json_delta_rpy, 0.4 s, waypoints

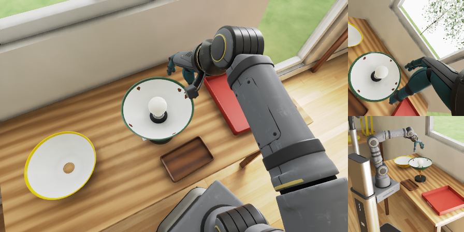R 388 -143 364, 0 0 -100, 99 -15 0, 79, tips 13 -6 104, 20 85 106, 5 87 105. Base. Camera 180 107 797, 32 -34 -88, -71 -70 1

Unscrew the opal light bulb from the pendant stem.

{"arm": {"position": {"x": 58.1, "y": 21.9, "z": -33.6}, "rotation": {"roll": 0.1, "pitch": 0.1, "yaw": -50.1}, "grip": 0.97, "thumb": {"thumb_x": 0.0, "thumb_y": -0.8, "thumb_z": 0.1}, "index": {"index_x": 0.0, "index_y": 1.2, "index_z": -0.6}, "middle": {"middle_x": 0.0, "middle_y": -1.2, "middle_z": -0.2}}}
